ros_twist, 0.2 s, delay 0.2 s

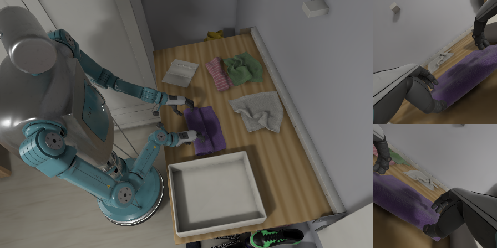R 503 -76 842, 30 12 -95, 95 -4 29, 44, tips 15 17 124, 21 76 126, 4 77 125. L 493 105 842, 30 -12 -95, -95 -4 -30, 44, tips 15 -17 124, 21 -76 125, 4 -76 126. Base. Camera 465 -670 1915, 1 55 -84, 98 -18 -11

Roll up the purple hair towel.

right_twist: {linear: {x: 0.005, y: -0.002, z: -0.065}, angular: {x: 0.02, y: -0.14, z: -0.01}}
right_gripper: {position: 0.043}
right_thumb: {thumb_x: 0.000, thumb_y: 0.000, thumb_z: 0.000}
right_index: {index_x: 0.000, index_y: 0.000, index_z: 0.000}
right_middle: {middle_x: 0.000, middle_y: -0.005, middle_z: 0.000}
left_twist: {linear: {x: 0.002, y: 0.000, z: -0.066}, angular: {x: -0.02, y: -0.12, z: 0.01}}
left_gripper: {position: 0.045}
left_thumb: {thumb_x: 0.000, thumb_y: 0.000, thumb_z: 0.000}
left_index: {index_x: 0.000, index_y: 0.000, index_z: 0.000}
left_middle: {middle_x: 0.000, middle_y: 0.000, middle_z: 0.000}
cmd_vel: {linear: {x: 0.000, y: 0.000}, angular: {z: 0.00}}
